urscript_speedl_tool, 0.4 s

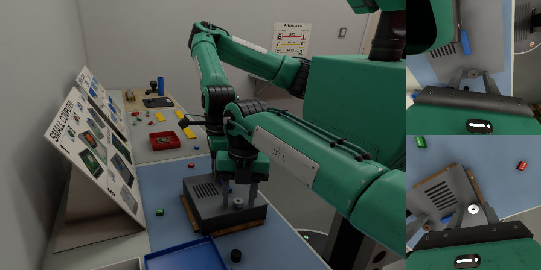R 44 364 579, 1 100 0, -8 0 100, 49. L 89 365 450, 0 100 0, 100 0 -6, 49. Base. Camera 430, 1 40 92, 100 -1 0

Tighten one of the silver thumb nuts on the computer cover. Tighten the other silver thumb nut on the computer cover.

speedl(in_tool([0.002, 0.000, -0.002, 0.01, 0.00, -1.82]), a=5) # right
rq_move(233) # right
speedl(in_tool([0.002, 0.001, 0.000, 0.00, 0.00, -1.53]), a=5) # left
rq_move(234) # left
set_base([0.000, 0.000, 0.000])
